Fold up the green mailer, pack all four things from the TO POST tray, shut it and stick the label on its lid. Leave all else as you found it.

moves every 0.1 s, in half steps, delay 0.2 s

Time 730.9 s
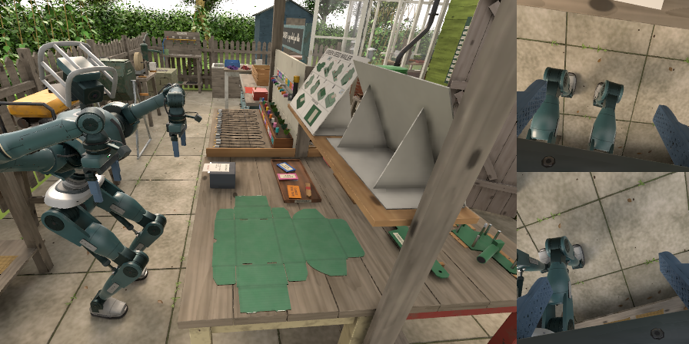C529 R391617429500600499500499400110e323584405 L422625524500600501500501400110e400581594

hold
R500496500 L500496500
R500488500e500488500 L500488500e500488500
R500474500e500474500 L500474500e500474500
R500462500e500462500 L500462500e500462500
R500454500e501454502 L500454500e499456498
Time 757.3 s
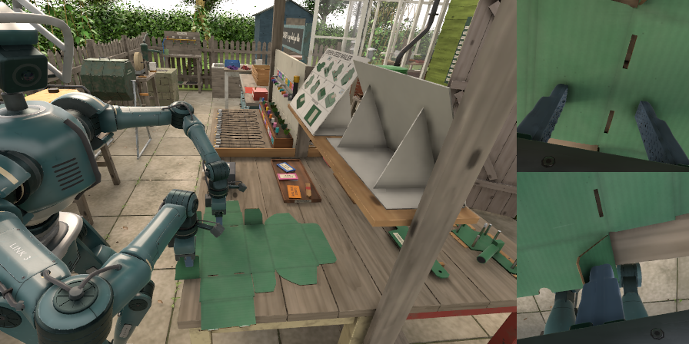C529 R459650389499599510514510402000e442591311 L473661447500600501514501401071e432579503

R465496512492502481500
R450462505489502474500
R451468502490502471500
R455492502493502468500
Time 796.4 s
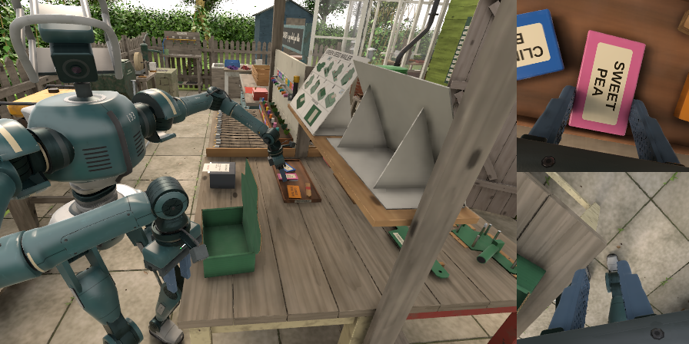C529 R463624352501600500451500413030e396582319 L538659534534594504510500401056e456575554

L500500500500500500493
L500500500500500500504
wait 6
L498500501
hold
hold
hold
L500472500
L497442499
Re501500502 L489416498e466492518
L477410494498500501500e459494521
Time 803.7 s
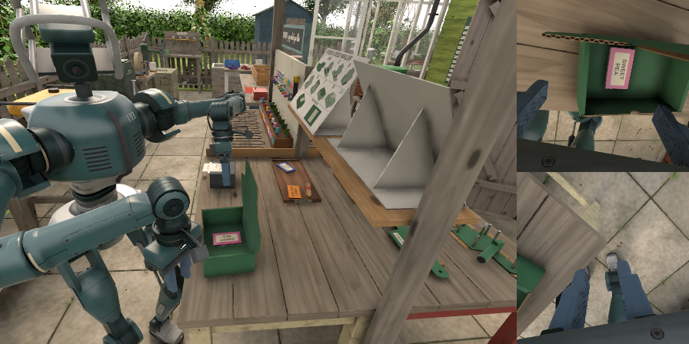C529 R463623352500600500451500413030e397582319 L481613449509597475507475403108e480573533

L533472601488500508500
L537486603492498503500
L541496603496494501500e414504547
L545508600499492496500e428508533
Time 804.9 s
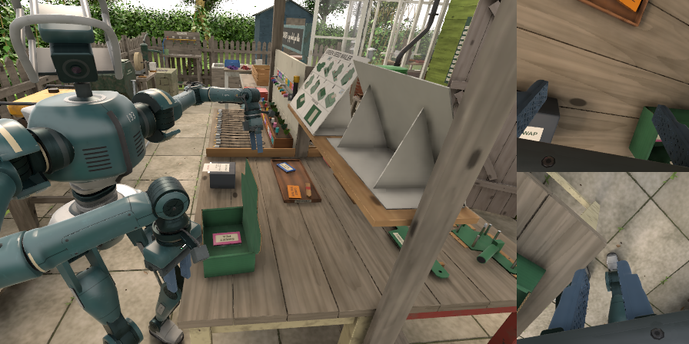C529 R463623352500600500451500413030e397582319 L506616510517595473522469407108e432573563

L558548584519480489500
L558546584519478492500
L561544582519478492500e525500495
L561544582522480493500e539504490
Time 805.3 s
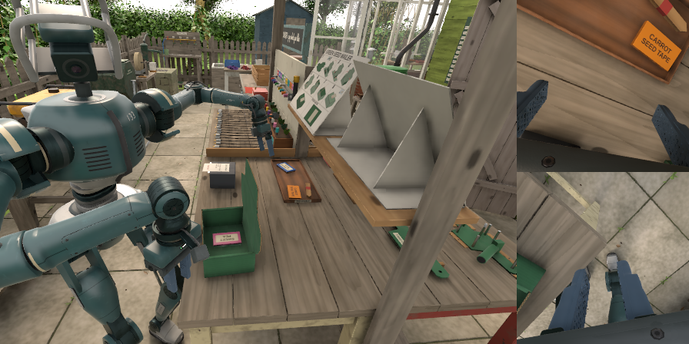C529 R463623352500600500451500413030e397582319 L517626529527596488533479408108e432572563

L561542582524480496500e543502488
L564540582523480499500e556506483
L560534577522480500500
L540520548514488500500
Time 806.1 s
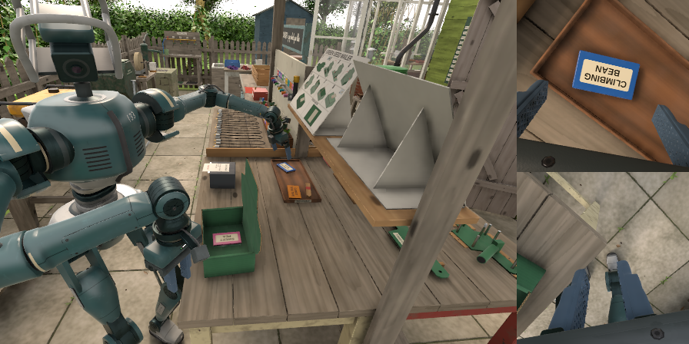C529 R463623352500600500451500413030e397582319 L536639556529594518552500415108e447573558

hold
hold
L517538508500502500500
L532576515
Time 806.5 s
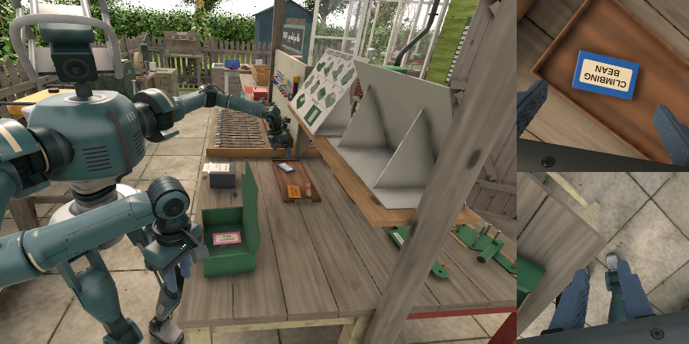C529 R463623352500600500451500413030e397582319 L536639556529594518553500415108e447573558

L529584514
L520568508500502500500
L508552504
L501544502
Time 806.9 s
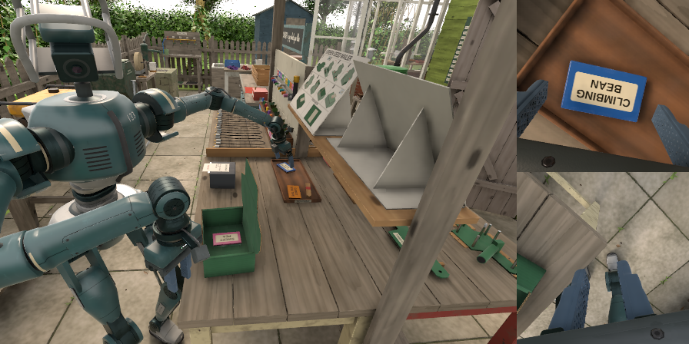C529 R463624352500600500451500413030e397582319 L541652558529594518552500415108e454575555

L500526500
hold
hold
L500504500499500498479
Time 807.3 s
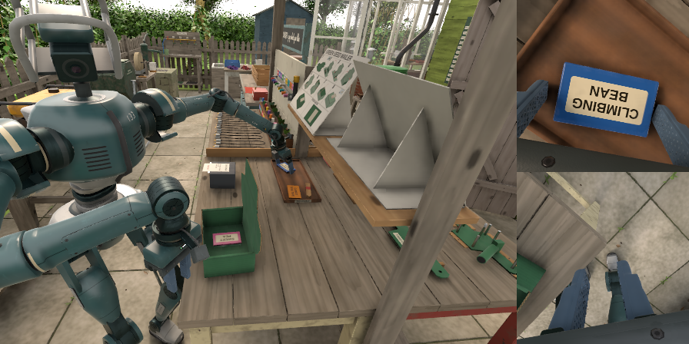C529 R462623352500600500451500413030e397582319 L542659559529594518551501414108e458576553

hold
L501506497498500501500
hold
hold
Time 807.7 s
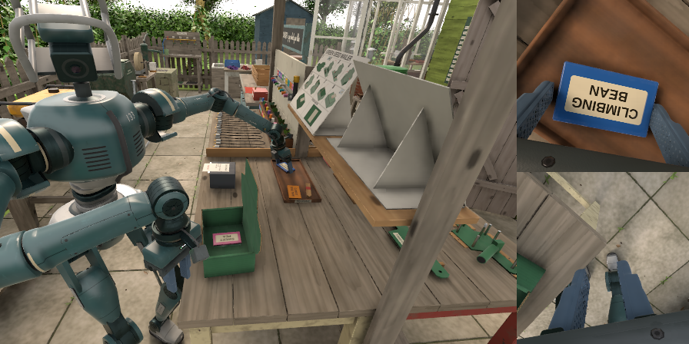C529 R462623352500600500451500413030e397582319 L541659559529594519552501414093e458576553

hold
L501506497499500498493
L501506497499500498504
hold
L501506497498500501500
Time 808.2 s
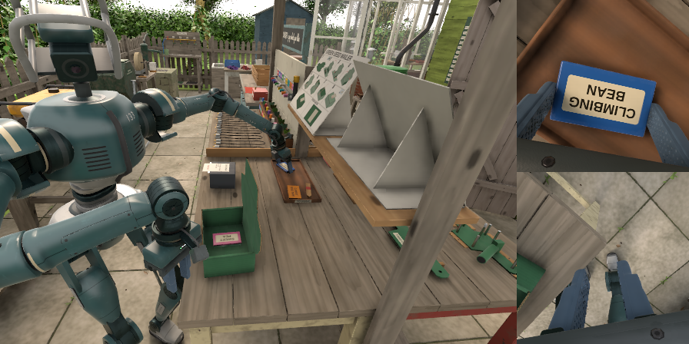C529 R462623352500600500451500413030e397582319 L542659559529594519552501414091e458576553

hold
hold
hold
L501476497
L497444495
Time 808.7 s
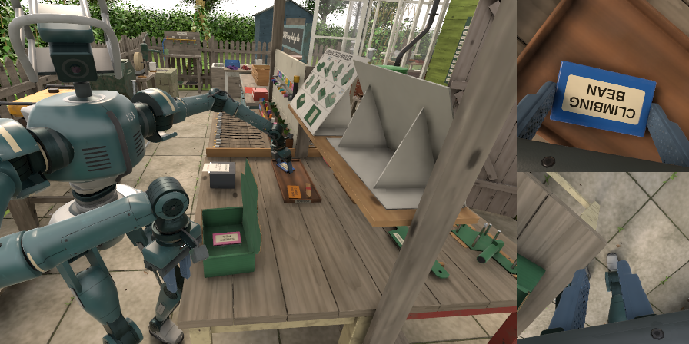C529 R462623352500600500451500413030e397582319 L542659559529594518552501414091e458576553

L490414492
L479404483498502501500
L464426462495508503500
L450454442491514504500e457496522
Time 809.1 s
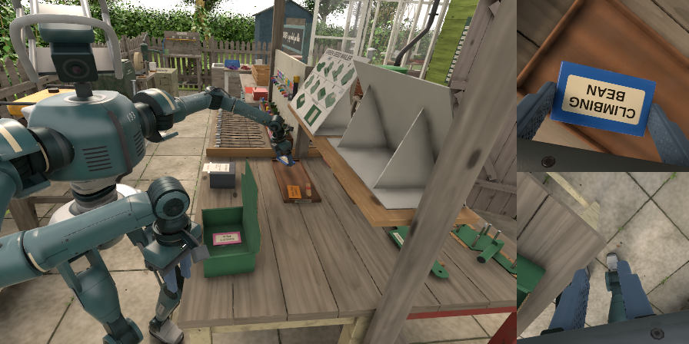C529 R463623352500600500451500413030e397582319 L540647557529594518551500414091e454574555

L439476425488518508500e459500518
L433488417486522512500e466502514
L428492413486522515500
L425490416487522516500
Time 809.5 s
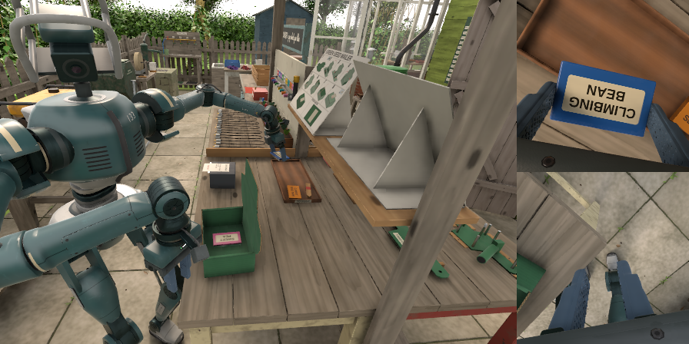C529 R463623352500600500451500413030e397582319 L530638544527596508542496409091e444573559

L423486419488522518500
L420486419490522521500
L420484422491520523500
L420484422491520523500e497502502
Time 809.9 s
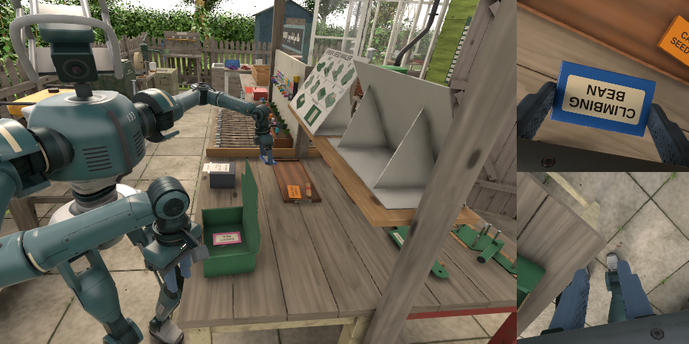C529 R463623352500600500451500413030e397582319 L514635527516599496528492404091e439572561

L420482422493520522500e504506499
L421482421495518521500e514506495
L425482418495516521500
L425484416495514518500
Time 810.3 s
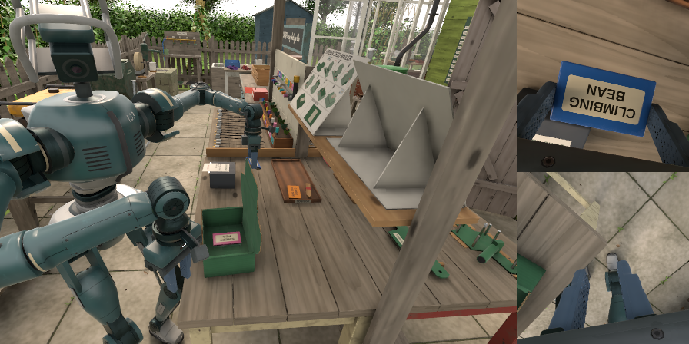C529 R463623352500600500451500413030e397582319 L496631508498599490514490401091e439572561

L430486412499512516500
L433486410499510513500
L443490406500508510500
L451494403501506504500
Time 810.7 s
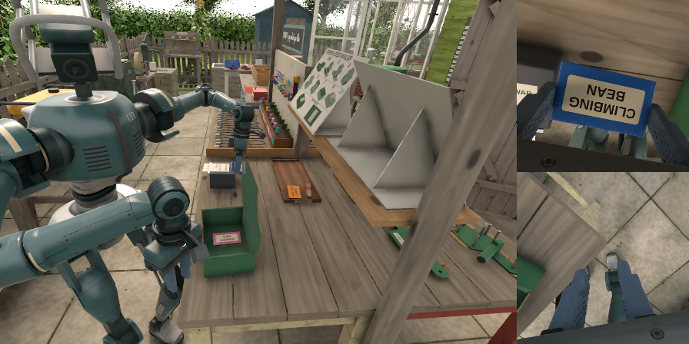C529 R462623352500600500451500413030e397582319 L483628492487599489507490401091e445573559

L462500398503502498500
L472504396503498491500
L483510393504496485500e604508407
L493514394505492479500e600504388
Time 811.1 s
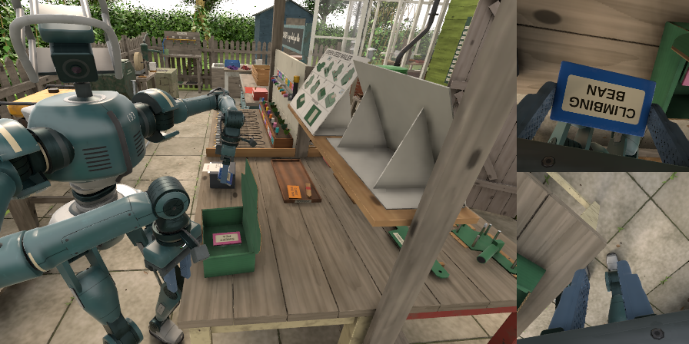C529 R463623352500600500451500413030e397582319 L474627471486599491504492400091e462574550

L504518396506490474500
L512522397506488469500
L518526403507488468500
L524526408508488466500
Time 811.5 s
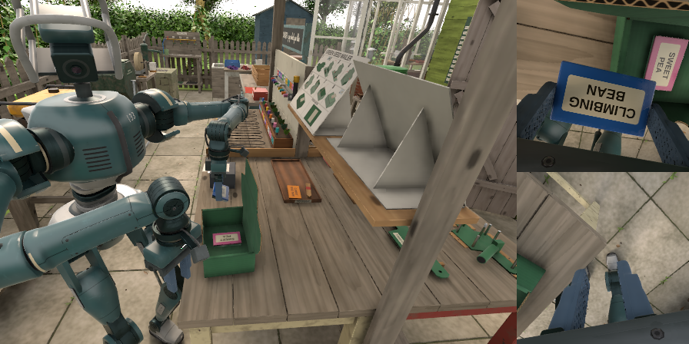C529 R463624352500600500451500413030e397582319 L473630448503600497508496400091e483576528

L529528412508488466500
L527526419508488466500
L517516450504492478500
hold
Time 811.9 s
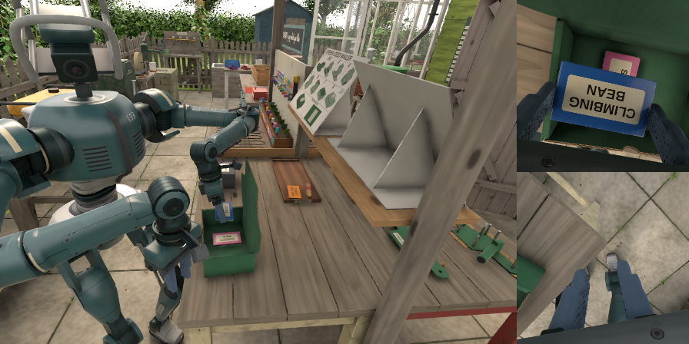C529 R463623352500600500451500413030e397582319 L480637427530595506518500402091e494580492

L503500501
hold
L500504500
L498532504
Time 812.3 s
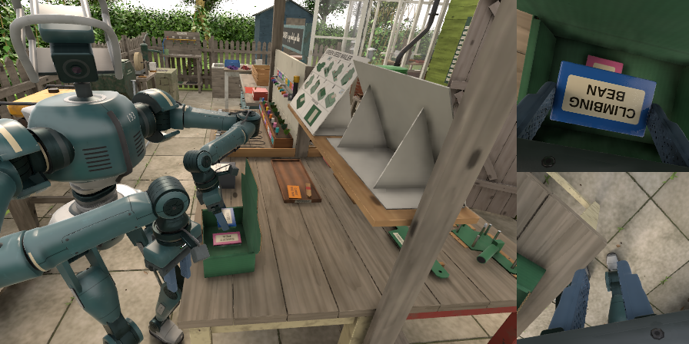C529 R463623352500600500451500413030e397582319 L481637425534594506519500402091e494580489

L497562507
L499576506
L498574501
L500560500500498500500
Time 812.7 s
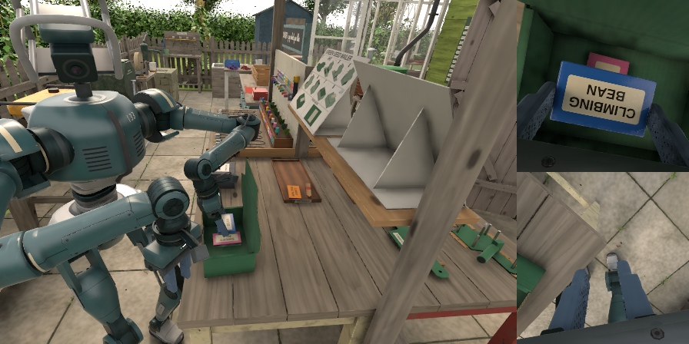C529 R463623352500600500451500413030e397582319 L480646426533594506519500402091e494583489

L500540500500498500510
L500520500
hold
hold
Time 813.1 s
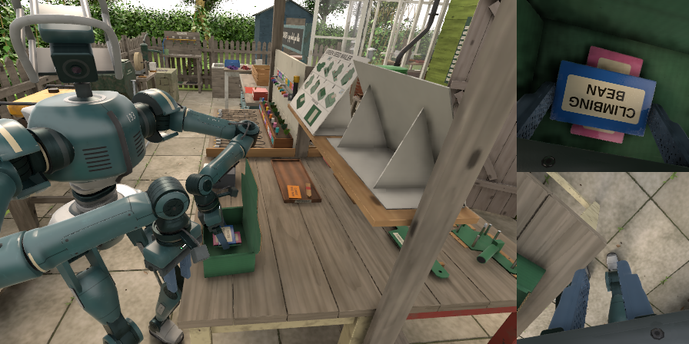C529 R463623352500600500451500413030e397582319 L480657426534594507520500402099e493590489

L500500500
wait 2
L500454500
L499410503500500500464
L497392507500498500500
L494396516499494503500
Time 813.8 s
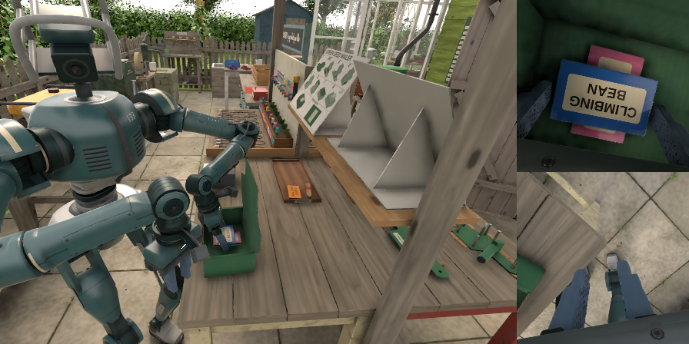C529 R463624352500600500451500413030e397582319 L480654426533594507520500402101e493589489

L489404534497486507500e502448535
Re500500500 L484412555497478509500e498438550
L482420566497472509500e492434563
L484422572495470511500
